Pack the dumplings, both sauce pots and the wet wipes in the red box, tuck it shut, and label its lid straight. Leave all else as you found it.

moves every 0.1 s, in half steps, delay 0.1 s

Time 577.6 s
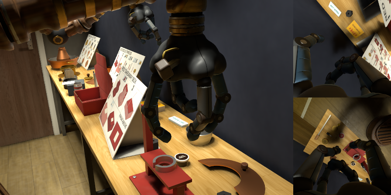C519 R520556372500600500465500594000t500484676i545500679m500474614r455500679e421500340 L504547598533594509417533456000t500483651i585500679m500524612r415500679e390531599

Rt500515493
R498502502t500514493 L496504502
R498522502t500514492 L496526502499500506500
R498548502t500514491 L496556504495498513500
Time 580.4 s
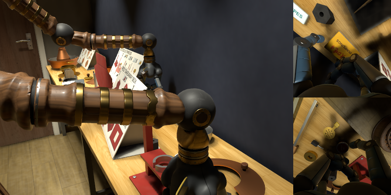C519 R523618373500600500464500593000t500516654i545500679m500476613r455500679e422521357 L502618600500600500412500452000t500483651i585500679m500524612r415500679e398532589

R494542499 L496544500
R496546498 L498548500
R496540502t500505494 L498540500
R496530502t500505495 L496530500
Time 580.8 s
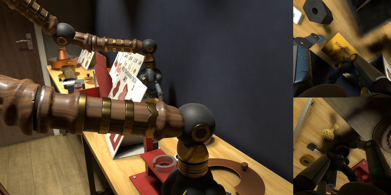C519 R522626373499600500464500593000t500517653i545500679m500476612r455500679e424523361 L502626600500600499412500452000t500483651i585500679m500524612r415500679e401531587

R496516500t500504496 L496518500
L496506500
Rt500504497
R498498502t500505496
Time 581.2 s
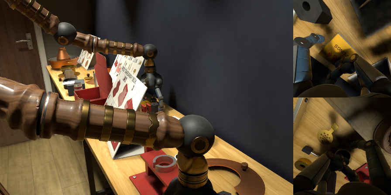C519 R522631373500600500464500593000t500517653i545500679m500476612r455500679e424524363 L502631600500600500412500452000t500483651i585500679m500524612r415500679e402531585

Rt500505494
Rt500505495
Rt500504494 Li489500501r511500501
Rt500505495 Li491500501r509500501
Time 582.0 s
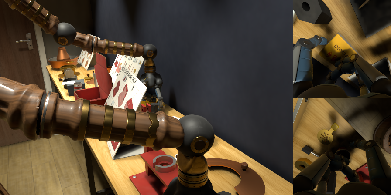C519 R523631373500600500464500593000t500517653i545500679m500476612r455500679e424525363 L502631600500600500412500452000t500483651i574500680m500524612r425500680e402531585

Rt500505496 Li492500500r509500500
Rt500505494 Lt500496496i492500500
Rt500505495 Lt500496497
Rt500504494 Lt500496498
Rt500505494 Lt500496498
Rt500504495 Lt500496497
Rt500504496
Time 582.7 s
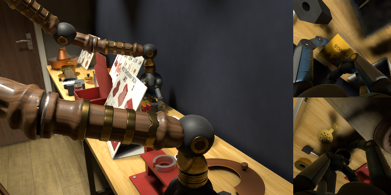C519 R523631373500600500464500593000t500517652i545500679m500475612r455500679e424525363 L502631600500600500412500452000t500485657i572500681m500525612r427500681e402531585

Rt500504497i496500501r504500501
Rt500504497
Rt500504498i496500501r504500501
Rt500505496i496500501r504500501
Rt500505494i496500501r504500501
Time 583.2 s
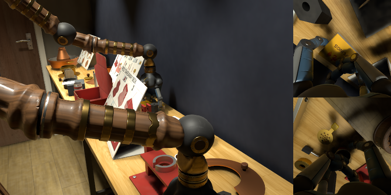C519 R523631373500600500464500593000t500516654i541500680m500476612r459500680e424525363 L502631600500600500412500452000t500485657i572500681m500525612r427500681e402531585

Rt500504495i496500501r504500501
Rt500504495i496500501r504500501
Rt500505494i496500500r504500500
Rt500505495i496500501r504500501
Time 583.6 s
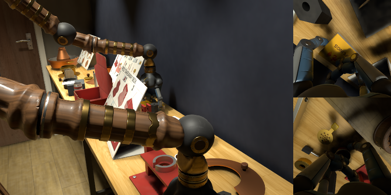C519 R523631373500600500464500593000t500517653i537500681m500476612r463500681e424525363 L502631600500600500412500452000t500485657i572500681m500525612r427500681e402531585

Rt500504496i495500501r505500501
hold
Rt500504497i495500500r505500500
Rt500505496i495500500r505500500
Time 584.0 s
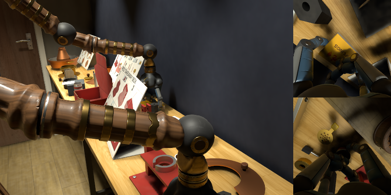C519 R523631373500600500464500593000t500517653i532500683m500476612r468500683e424525363 L502631600500600500412500452000t500485657i572500681m500525612r427500681e402531585

R496494500t500505494 L496496500
R496476500t500504494i495500500r505500500 L496478500
R498452500t500504494 L498452502
R498420500t500505495i495500500r505500500e497476472 L498418502
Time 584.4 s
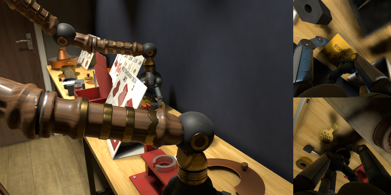C519 R523628373500600500464500593000t500517651i531500684m500476612r469500684e424524362 L502628600500600500412500452000t500485657i572500681m500525612r427500681e401531586

R496396500e496468464 L496394500e492492525
R496380500t500504497i495500500r505500500e498462462 L496380498e495488527
R498372502e505460465 L495374492500502500500e498488522
R499370506e507460469 L493376473501504494500e489500513
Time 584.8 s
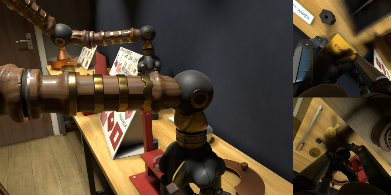C519 R522606373501600499464501593000t500517653i531500686m500475612r469500686e420519354 L501605600501600500412501452000t500485657i572500681m500525612r427500681e396532591

R497372512502504500500e509460473 L489382451503506488500e480512504
R491376533502512498500 L483396429506510483500
R485384554504518496500 L480406416508512477500
R480402578505524491500 L479414406508512475500
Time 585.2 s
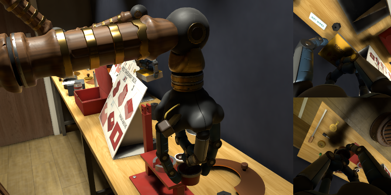C519 R522582376502600500468501595000t500517653i531500686m500476612r469500686e419511347 L500583590511599503411511457000t500485657i572500681m500525612r427500681e390536591

R475420597505532487500 L478416404510512475500
R475438611507536487500e504526524 L478418402512512475500e484520476
R474454619509538487500e507534533 L480418403512512475500e490514479
R472466625511540485500e507546546 L481420407510512475500e498510478
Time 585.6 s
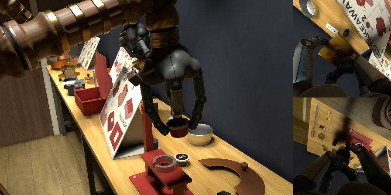C519 R517564395512599502490500600000t500517653i531500686m500476612r469500686e417515348 L496564569531595509411532466000t500485657i572500681m500525612r427500681e383543585

R470476628511542485500e507554556 L479426412510510477500e504508480
R468482628513542485500e508554562 L483442431508508481500
R468482628515540484500 L490460455505506487500
R468482626515538484500 L494480478
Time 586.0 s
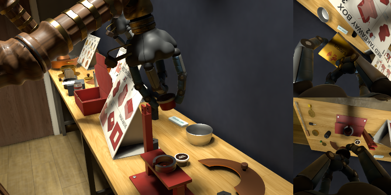C519 R511558426526596504525489596000t500517653i531500686m500476612r469500686e418526359 L493548550549586513417550477000t500485657i572500681m500525612r427500681e382546581

R470482626517538484500
R472484621517538486500 L498498502500500500500
R473484613517534486500
R476488587513526489500e510524557 L496498500
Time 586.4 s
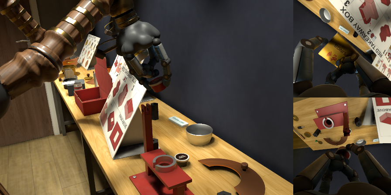C519 R506554453538592506549474583000t500517653i531500686m500476612r469500686e420537376 L493546548549586513417551477000t500485657i572500681m500525612r427500681e383546580

R482490558509518493500e508514537
R491494529506508495500e504506520
R495498509504502498500e501502506
hold
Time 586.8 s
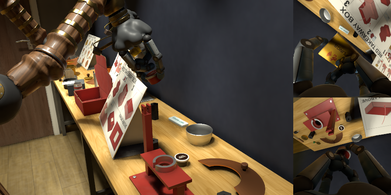C519 R504552463543590507557467575000t500517653i531500686m500476612r469500686e421541385 L493546548549586513417551478000t500485657i572500681m500525612r427500681e383545580

hold
hold
B497505502
B491514506
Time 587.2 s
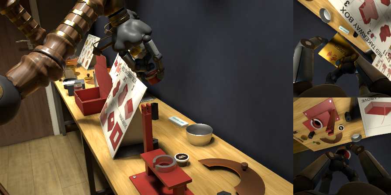C519 R504553463543590507557467575000t500517653i531500686m500476612r469500686e420541385 L493546548549586513417551477000t500485657i572500681m500525612r427500681e383546580

B485524511
B479534515
B473542518
B469548521
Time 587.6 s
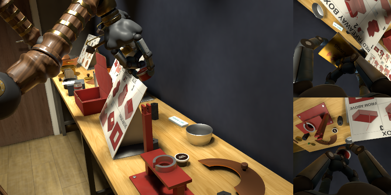C519 R496553475542590509555466577000t500517653i531500686m500476612r469500686e415541395 L483546560549586515418551475000t500485657i572500681m500525612r427500681e371546589

B467551523
B466553524
B466554524
B466553524
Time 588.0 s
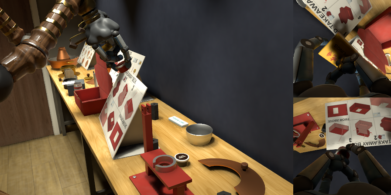C519 R473552508542590512548467581000t500517653i531500686m500476612r469500686e400541418 L453546592548586519420551469000t500485657i572500681m500525612r427500681e344546609

B468549522
B472543520
B477536517
B483528513
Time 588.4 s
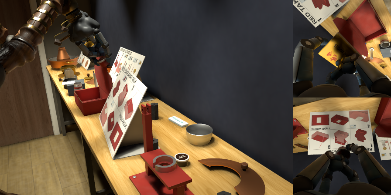C519 R451552534541590514543467584000t500517653i531500686m500475611r469500686e385541440 L426546616547586521422551463000t500485657i572501681m500525612r427500681e316546626

B489519508
B495509504
hold
hold
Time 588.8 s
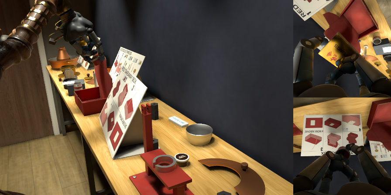C519 R445552542541590515541467585000t500517653i531500686m500476612r469500686e379541448 L418546623546586522423551462000t500485657i572501681m500525612r427501681e304545633

hold
R494496501
hold
hold
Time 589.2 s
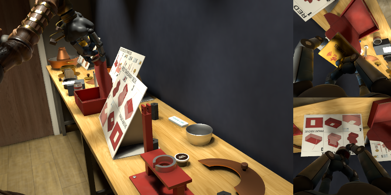C519 R446553541541590516541466585000t500517653i531500686m500476611r469500686e379541448 L419546622546586523423551462000t500485657i572501681m500525612r427501681e305546633

hold
hold
hold
L498520498498500502500
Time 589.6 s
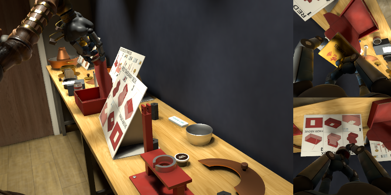C519 R445552541541590516541467585000t500517653i531500686m500476612r469500686e379541448 L418546623546586523423551462000t500485657i572501681m500525612r427501681e304546633

L498544500497500506500
L498572500497500508500
L500592500495500511500
L500604500493500513500e482514484
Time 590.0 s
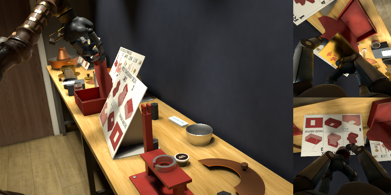C519 R445552541541590516541467585000t500517653i531500686m500476612r469500686e379541448 L419556622542588521421547461000t500485657i572500681m500525612r427500681e302548630

L500608500493500513500e487510487
L500610500493502513500e491508487
L500608498493502513500e497506488
L500602498493500513500e503502492
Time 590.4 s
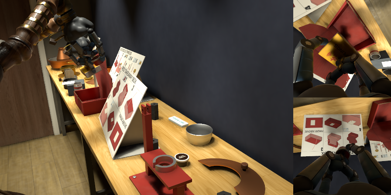C519 R445552541541590516541467585000t500517653i531500686m500476612r469500686e379541448 L419583622532594516416535459000t500485657i572501681m500525612r427500681e299551626

L500594498493500511500e508500495
L498572500495500509500
L498546500497500506500
L498520500
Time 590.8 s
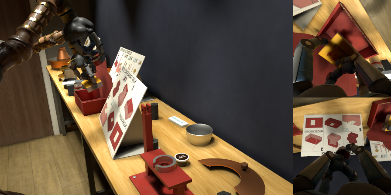C519 R445553541541590516541467585000t500517653i531500686m500476612r469500686e379541448 L419601622524596512413527458000t500485657i572501681m500525612r427500681e300551624

hold
hold
hold
hold
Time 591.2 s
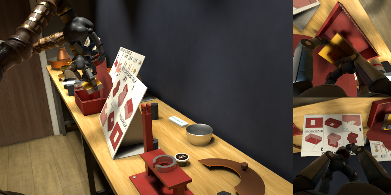C519 R445552541541590516541467585000t500517653i531500686m500476612r469500686e379541448 L419604622523597511413526458000t500485657i572500681m500525612r427500681e300551624

hold
hold
L496496502
hold
L496498500
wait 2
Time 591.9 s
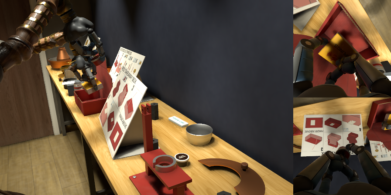C519 R445552541541590516541467585000t500517653i531500686m500476611r469500686e379541448 L419604622523597511413526458000t500485657i572500681m500525612r427500681e300551624

L498518500
L500538502500502500500
L500548502
L498552500
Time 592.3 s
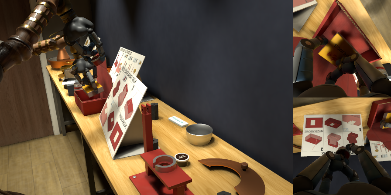C519 R445552541541590516541467585000t500517653i531500686m500476612r469500686e379541448 L420610622523597511413525459000t500485657i572500681m500525612r427500681e300552623

L496554498
L496554500
L498550500e502500500
L498544500e504498502
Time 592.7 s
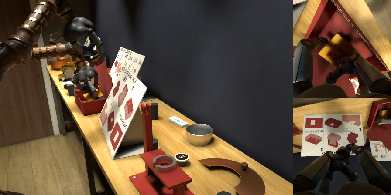C519 R445552541541590516541467585000t500517653i531500686m500476611r469500686e379541448 L420621622523597511413525458000t500485657i572500681m500525612r427500681e299553621

L498532502e504498500
L496520500e504498500
L496508498
hold
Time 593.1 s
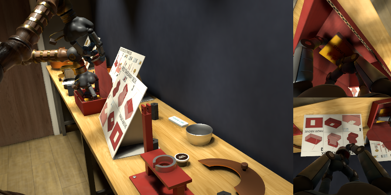C519 R445552541541590516541467585000t500517653i531500686m500476612r469500686e379541448 L420629622523597511413525458000t500485657i572500681m500525612r427500681e299553621

hold
hold
Li511500500r489500500
hold
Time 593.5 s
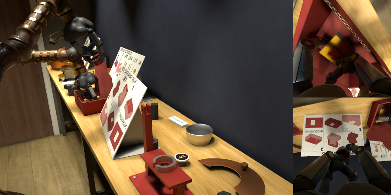C519 R445552541541590516541467585000t500517653i531500686m500476611r469500686e379541448 L419629622523597511413526458000t500485657i573500681m500525612r427500681e299553620

Li511500499r489500499
L498500500i505500499r495500499
Li500500499r500500499
Li499500499
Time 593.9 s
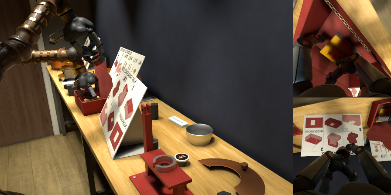C519 R445552541541590516541467585000t500517653i531500686m500476611r469500686e379541448 L420630622523597511413526458000t500485657i584500680m500525612r416500680e299553620

Li499500499r502500499
hold
Lt500495494
hold
Lt500495494
Lt500495494
L498494500t500495494
L498478500t500495494
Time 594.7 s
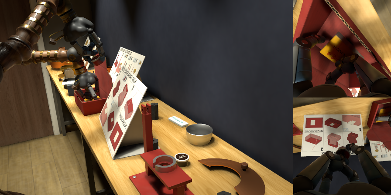C519 R445552541541590516541467585000t500517653i531500686m500475611r469500686e379541448 L420630622523597511413526458000t500483653i582500679m500524612r418500679e299553620

L498458500t500495494
L496432500
R494500505 L496410502
R488510523498500504500 L498392502e513486525
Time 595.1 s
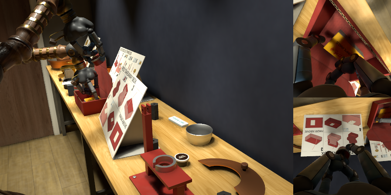C519 R445552541541590516541467585000t500517652i531500686m500476612r469500686e379541448 L420621622523597511413526459000t500483651i582500679m500524612r418500679e298553621

R481524548497500508500 L500382502e521480532
R471538575495500513500 L498380502e527478533
R463548596493500515500 L498380502e531474533
R458554605494500517500 L497380506e536470535
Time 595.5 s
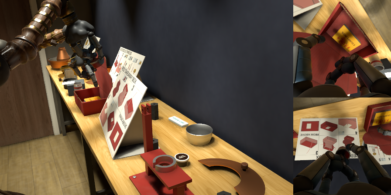C519 R442558551535593514543471585000t500517653i531500686m500476611r469500686e382541456 L419596622524596511413526458000t500483651i582500679m500524612r418500679e301550626

R456554607494500517500 L495380515500496500500e538466538
R456554607494500517500 L491388535498492500500
R458554607496500517500 L488400557498488498500
R458556607496500517500 L482420582498482498500
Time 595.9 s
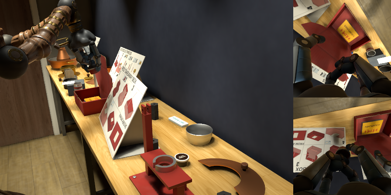C519 R433571574522597508547483587000t500517652i531500686m500476612r469500686e389539475 L419571626524596512414527456000t500483651i583500679m500524612r418500679e307544633

R458556607496500517500e519476595 L478438599498478498500
R458556607496500517500e518470597 L477456609498476496500
R460558602496500517500e508470598 L477468611497474494500
R464570588497500514500e497478589 L477474609498474496500
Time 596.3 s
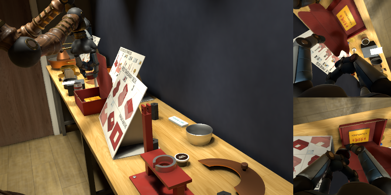C519 R424584597509600502549494587000t500517653i531500686m500476611r469500686e393534497 L415557647525596514423528443000t500483651i583500679m500524612r418500679e306540641

R472580567499500512500 L478478601500478496500
R485572536 L481482576500482496500e491486527
R497554508 L487484550500488496500
R501528494 L494490521502494498500
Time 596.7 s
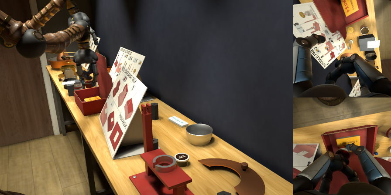C519 R417598612500600498549502587000t500517653i531500686m500476611r469500686e391531512 L411553667525596515433529431000t500483651i583500679m500524612r418500679e303538647

hold
R502498496
hold
hold
